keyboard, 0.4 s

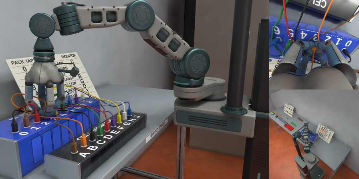R -278 236 713, -6 100 0, -82 -5 -57, 5, tips 0 -12 158, 12 0 158, 0 12 158, -12 0 158. Base. Camera 360, 0 23 97, 100 1 0

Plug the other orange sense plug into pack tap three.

> d1 f8 z21 thumb 0 -36 14 index 45 0 22 middle 0 44 22 ring -44 0 23
